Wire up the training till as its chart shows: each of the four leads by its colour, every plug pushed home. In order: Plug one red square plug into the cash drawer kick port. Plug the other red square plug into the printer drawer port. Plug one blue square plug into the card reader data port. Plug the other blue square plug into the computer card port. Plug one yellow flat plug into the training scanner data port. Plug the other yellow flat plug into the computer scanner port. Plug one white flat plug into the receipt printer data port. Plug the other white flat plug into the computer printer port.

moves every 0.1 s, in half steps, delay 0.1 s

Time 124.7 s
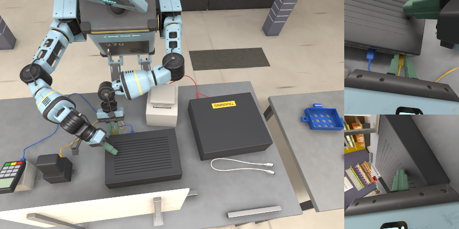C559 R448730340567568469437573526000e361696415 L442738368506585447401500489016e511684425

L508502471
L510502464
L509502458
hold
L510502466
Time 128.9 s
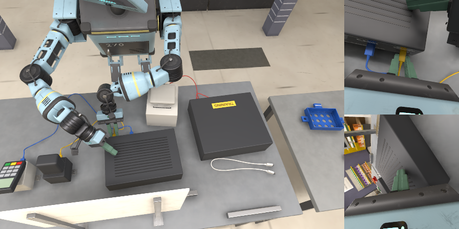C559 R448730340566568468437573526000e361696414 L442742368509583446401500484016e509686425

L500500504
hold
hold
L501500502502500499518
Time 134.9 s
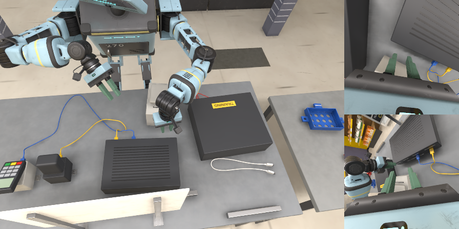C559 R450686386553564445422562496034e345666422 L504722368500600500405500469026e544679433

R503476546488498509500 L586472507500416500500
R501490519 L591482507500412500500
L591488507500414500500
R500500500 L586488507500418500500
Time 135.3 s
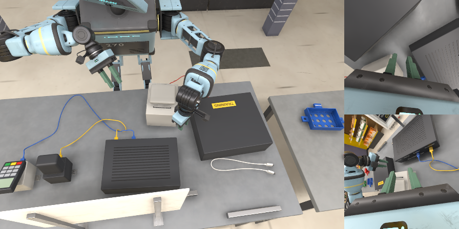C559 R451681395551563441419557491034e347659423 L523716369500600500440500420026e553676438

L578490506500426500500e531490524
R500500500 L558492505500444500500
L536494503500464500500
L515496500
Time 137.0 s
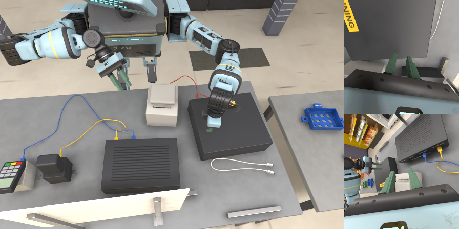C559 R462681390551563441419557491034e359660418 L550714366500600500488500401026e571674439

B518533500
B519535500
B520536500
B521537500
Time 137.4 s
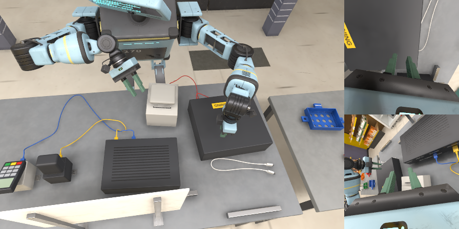C559 R477681384551563441419557491034e374660412 L565714360500600500488500401026e586674433

B522538500
B522539500
B521539500
B521538500
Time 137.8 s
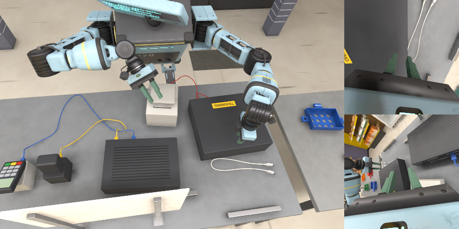C559 R494681376551563441419557491034e391660404 L582714352500600500488500401026e604674425

B520537500
B520536500
B519534500
B518532500
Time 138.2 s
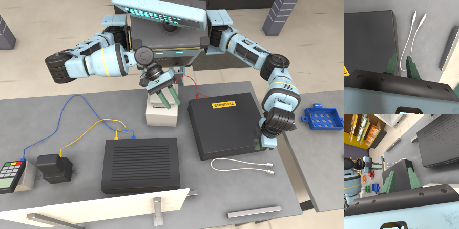C559 R512681369551563441419557491034e408660397 L599714345500600500488500401026e621674418

B516529500
B514526500
B513523500
B511520500
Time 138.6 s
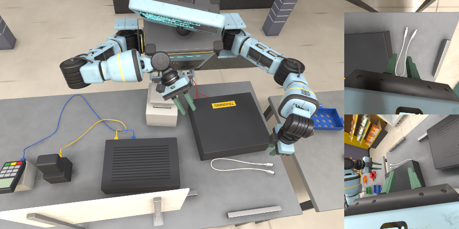C559 R525681364551563441419557491034e422660392 L613714339500600500488500401026e634674413

B509516500
B507513500
B505509500
hold
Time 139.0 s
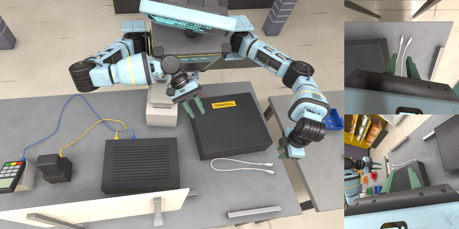C559 R533681360551563441419557491034e429660389 L621714336500600500488500401026e642674409

hold
hold
hold
hold
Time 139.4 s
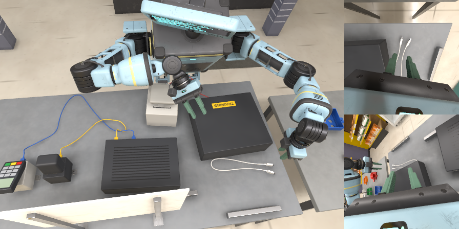C559 R534681360551563441419557491034e430660388 L621714336500600500488500401026e643674409

hold
hold
hold
L500512500
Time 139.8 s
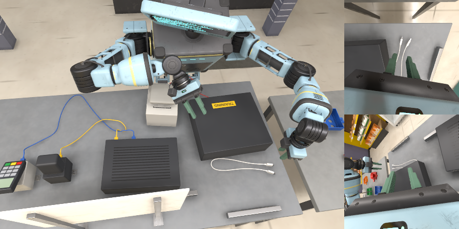C559 R534681360551563441419557491034e430660388 L622714336500600500488500401026e643674409

L501530502
L503558503
L504580505500498500500
L502590506
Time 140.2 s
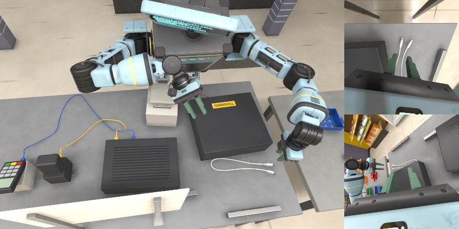C559 R534681360551563441419557491034e430660388 L622723336500600500489500401026e644678409

L501584504
L501564502e503524503
L500540500e501512502
L500518500e503504503
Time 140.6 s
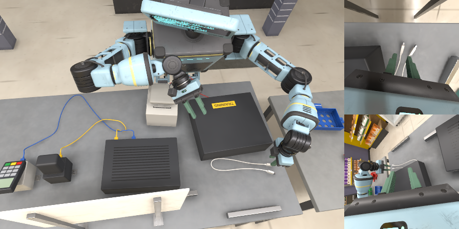C559 R534681360551563441419557491034e430659388 L622738337500600500490500401026e646686411

hold
hold
hold
L511512500
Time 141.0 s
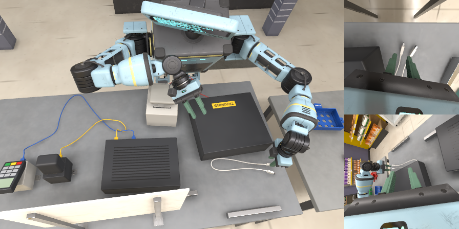C559 R534681360551563441419557491034e430660388 L622740337500600500489500401026e646686411

L521528498
L525540497
L523544498
L513540499
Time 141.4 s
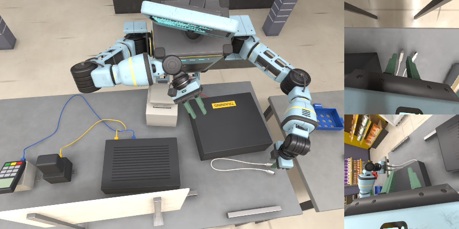C559 R534681360551563441419557491034e430660388 L626746336500600500490500401026e647689411

L504530500
L500516500
hold
hold
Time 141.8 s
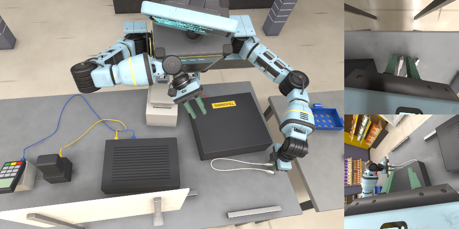C559 R534681360551563441419557491034e430660388 L628752336500600500490500401026e647692412

L500500500500500500474
hold
hold
hold
hold
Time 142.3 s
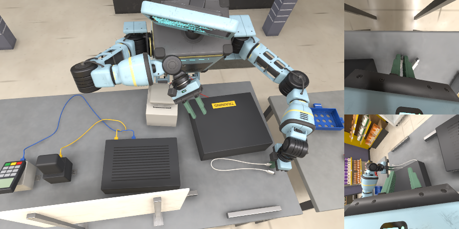C559 R534681360551563441419557491034e430660388 L628752336500600500490500401008e647692411

hold
R514500499500502500500 L500486500
R535500497 L498470501501502502500
R567502495500506500500 L496450500500506504500
R591502492500508500500e601476473 L489436500499512509500
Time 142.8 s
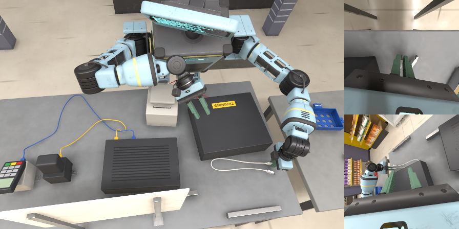C559 R539681359550563440418557492034e434659387 L627747336499600500488500401008e647691412

R610502491500510500500e620474477 L477424502498528518500
R619502490500510500500e632480485 L463420504496544529500
R618506488500512500500e631488494 L455426507494552534500
R612506484499510498500 L451428506490554536500
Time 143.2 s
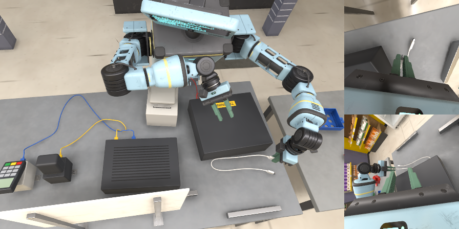C559 R563682357545563437418557498034e459655382 L621731337483599500465494407008e648685412

R598516477499508498500 L450430504487556537500
R580526469500506500500 L450432504482556537500
R552526469 L451432506479552538500
R527522475 L451432506474550538500
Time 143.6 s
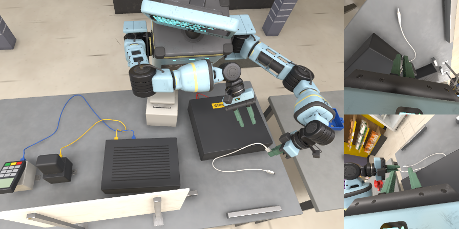C559 R582686352541563435418557503034e482656382 L611716338458591501435470430008e648684412

R507514484 L451432506470548538500e502496499
L451430506468548538500
L451428506465544537500
L449432507463542538500
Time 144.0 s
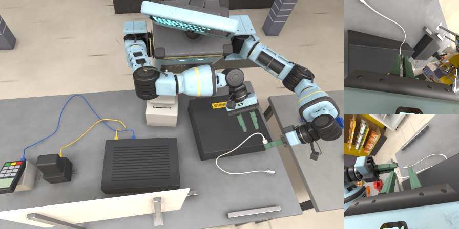C559 R584688349541563434418557503034e485659382 L600701340434575502429439466008e648684412

L445444507463536536500
L444460505467528530500
L452484504479516519500
L467508502494506507500
